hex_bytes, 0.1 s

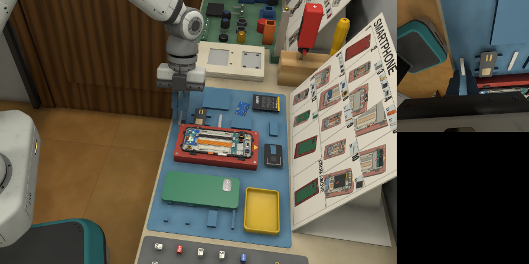R -33 658 687, -4 94 -33, 99 0 -13, 12. Base. Camera 681, 1 72 69, 100 -2 0

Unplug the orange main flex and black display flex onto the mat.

78A83B7B07F8864801E39800800800
